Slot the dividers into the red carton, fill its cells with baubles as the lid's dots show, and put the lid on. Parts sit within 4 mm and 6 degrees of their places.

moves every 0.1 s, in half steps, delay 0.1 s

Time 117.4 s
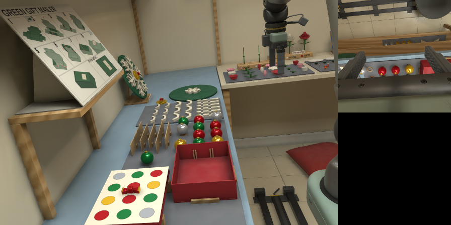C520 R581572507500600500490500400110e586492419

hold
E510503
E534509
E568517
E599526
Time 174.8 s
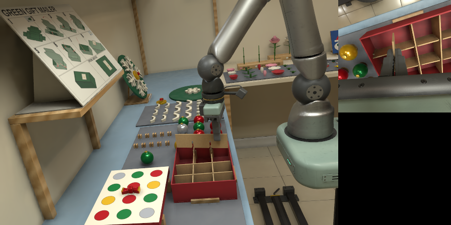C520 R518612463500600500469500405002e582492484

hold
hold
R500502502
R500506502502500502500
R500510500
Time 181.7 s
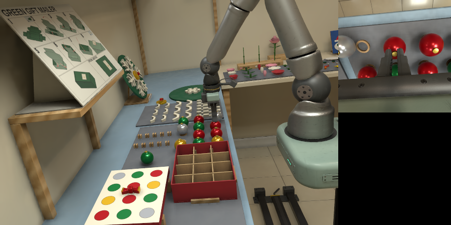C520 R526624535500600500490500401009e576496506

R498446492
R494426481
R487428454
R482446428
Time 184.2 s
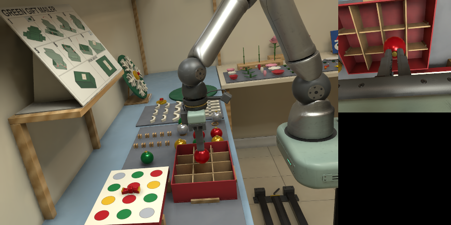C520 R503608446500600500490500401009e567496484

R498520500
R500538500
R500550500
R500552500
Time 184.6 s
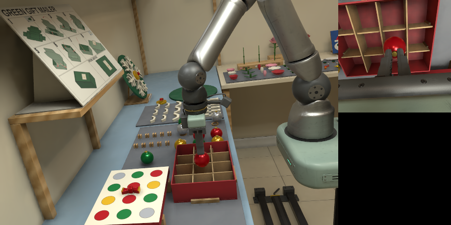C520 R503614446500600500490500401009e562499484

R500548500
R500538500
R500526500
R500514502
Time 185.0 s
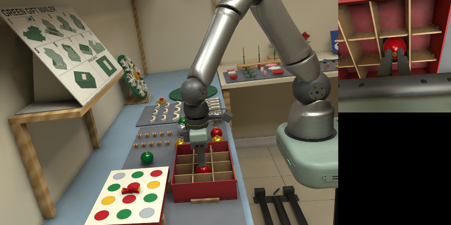C520 R503623446500600500490500401009e556501483

R500506500500500500512
hold
hold
hold
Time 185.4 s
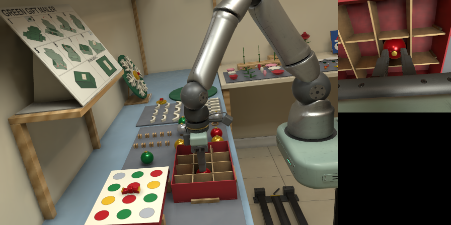C520 R503624446500600500490500401021e555502483

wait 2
R500486500
R499470504
R498458529
R493458558
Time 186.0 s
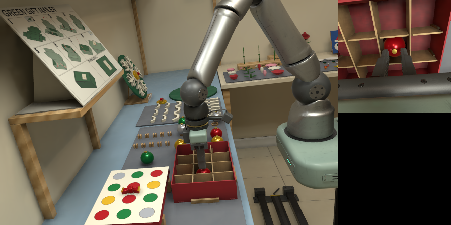C520 R503620447500600500490500400021e560499484

R490472584
R489490598
R486500607
R487500609
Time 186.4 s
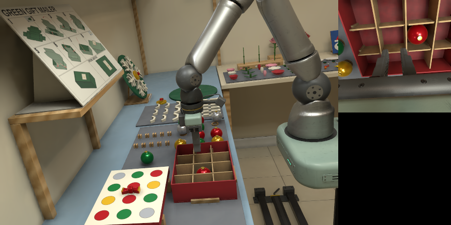C520 R501615466500600500490500400021e565497491

R487500609e506502540
R486500607
R486500607
R486498607
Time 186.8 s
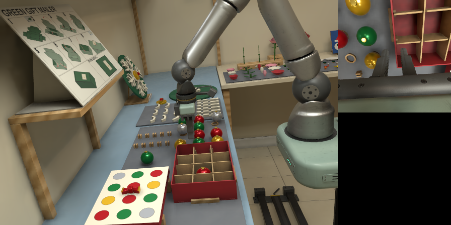C520 R498615489500600500490500401021e566498499

R487498609
R486500607
R488500606
R488500606
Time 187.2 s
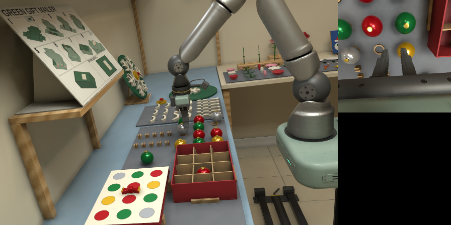C520 R495615513500600500490500401021e565500507

R487500600
R489502588
R491508567
R494518544
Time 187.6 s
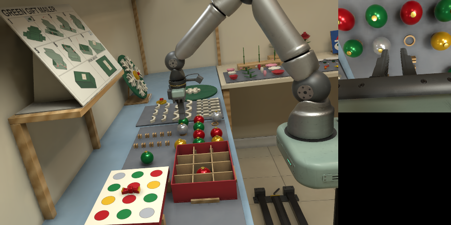C520 R492615534500600500490500400021e563504515

R496526523e489514525
R498526509
R499516504
hold
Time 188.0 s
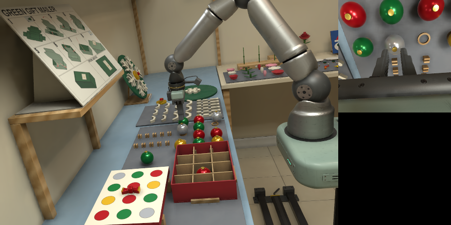C520 R492620538500600500490500401021e560506519

hold
hold
R500508498
R498516498
R496522499
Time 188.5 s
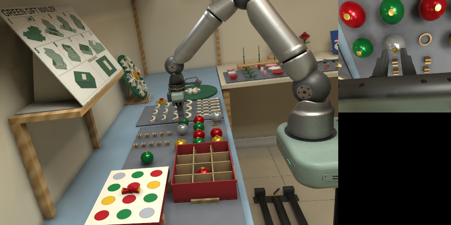C520 R492622538500600500490500401021e560507520

R498520500
R500514500
R500506500
hold
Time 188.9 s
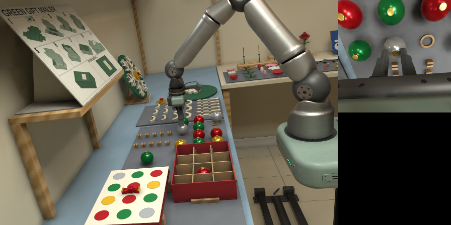C520 R491625538500600500490500401021e558508520

hold
R500500500500500500487
hold
hold
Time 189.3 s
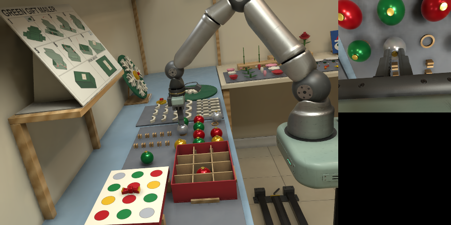C520 R491625538500600500490500401010e558508520

hold
hold
R500502500500500500497
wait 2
R500486500
R500468498
R500442490
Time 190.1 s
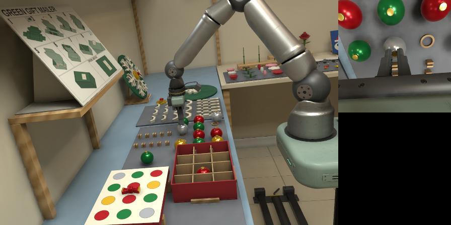C520 R491623538500600500490500401009e559507519

R499424476
R500428447
R501450420
R501476402
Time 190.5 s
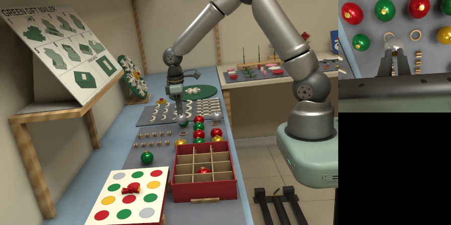C520 R491609530500600500490500401009e566500510

R502492396
R500500394
R500502394
R502502394
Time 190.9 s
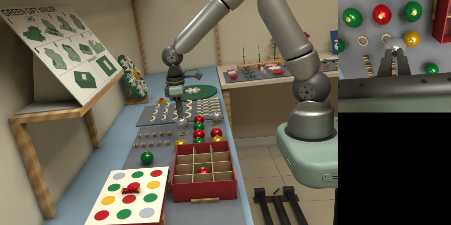C520 R491607507500600500490500401009e567498502

R502502394
R500502398
R500502408e490504482
R499502433
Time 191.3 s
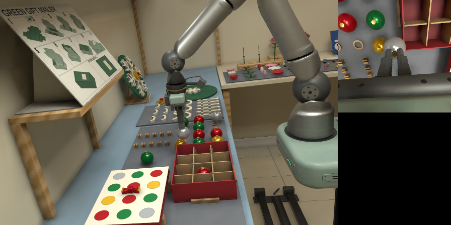C520 R491607484500600500490500401009e565498495

R500500459
R500500480
hold
hold
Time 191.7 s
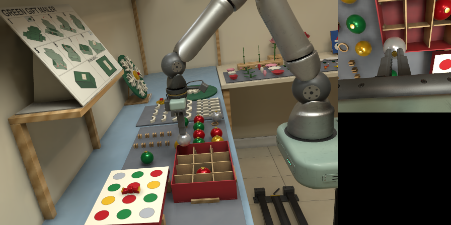C520 R491608476500600500490500401009e564498494

hold
R500508500
R500520500
R500538500
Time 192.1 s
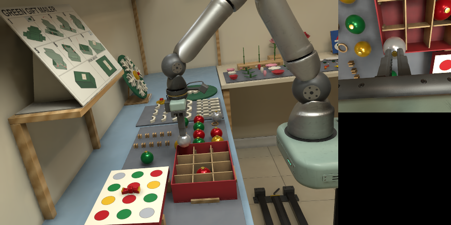C520 R491610476500600500490500401009e563499495

R500550500
R500554500
R500548500
R500538500
